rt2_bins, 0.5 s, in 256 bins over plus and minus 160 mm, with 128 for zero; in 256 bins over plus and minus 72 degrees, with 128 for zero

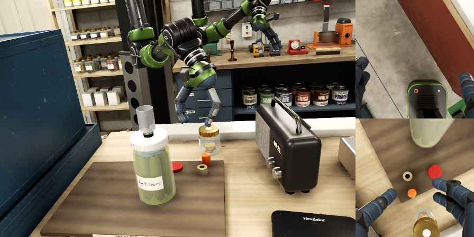R 522 -456 1066, 3 -31 -95, -98 -17 3, 51, tips 0 -35 146, 12 33 146, -12 34 146. L 461 181 1132, 39 -3 -92, -9 -100 0, 126, tips 0 75 145, 12 -74 147, -12 -74 147. Base. Camera 948 -1011 1367, -61 69 -39, 77 63 -10

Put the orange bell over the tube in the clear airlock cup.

0 130 145 94 128 127 141 150 128 128 128 128 128 128 128 128 128 128 128 128 128 128 128 0 128 128 128 128 128 128 128 128 128 128 128 128
